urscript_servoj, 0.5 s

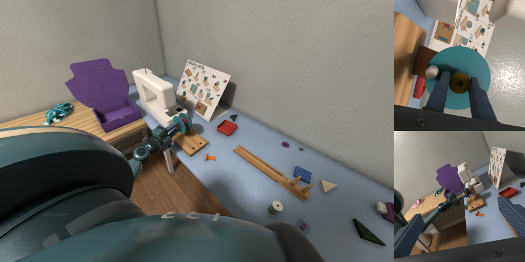R joints 6 44 28 118 -52 81 -28, 363 -256 354, 24 97 -7, 93 -25 -27, 110. L joints -19 14 23 110 94 -19 22, 463 394 108, 100 -4 1, -1 9 100, 29. Torso joints 383. Base. Head 32 43. Camera 99 44 537, 62 39 -68, 53 -85 0
servoj([0.1072, 0.7731, 0.4843, 2.0604, -0.9118, 1.4136, -0.4893]) # right
rq_move(0) # right
servoj([-0.3373, 0.2489, 0.4056, 1.9161, 1.6457, -0.3386, 0.3840]) # left
rq_move(188) # left
set_torso([0.383])
set_base([0.000, 0.000, 0.0000])
set_head([0.5603, 0.7461])

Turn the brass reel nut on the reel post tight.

servoj([0.1066, 0.7725, 0.4845, 2.0601, -0.9119, 1.4140, -0.4901]) # right
servoj([-0.2287, 0.0451, 0.5484, 1.8507, 1.7624, -0.5598, -0.2519]) # left
rq_move(153) # left
